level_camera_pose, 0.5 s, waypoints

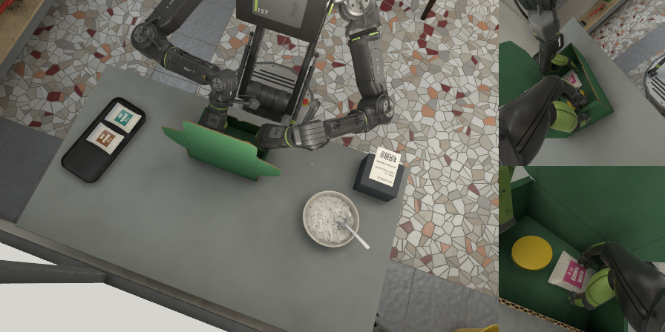R -60 1101 441, 0 100 0, -36 0 -93, 54, tips 15 12 124, 24 81 125, 6 81 125, -10 40 66, -22 39 60. L 105 1056 420, -1 100 0, 94 1 -35, 4, tips 15 -36 124, 24 -55 126, 6 -56 125, -10 -43 56, -22 -42 51. Base. Camera 1134, 4 95 31, 100 -4 0
R485775360500600500464500407054t500500500i500500500m500500500r500500500l500500500 L526764355499600500594501465004t500500500i500500500m500500500r500500500l500500500 B500500500

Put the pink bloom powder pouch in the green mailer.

R485758362500600500464500407055t500498500i500502500m500503500r500500499 L526764355499600500594501465000t502476490i497512496m499510494l501500500
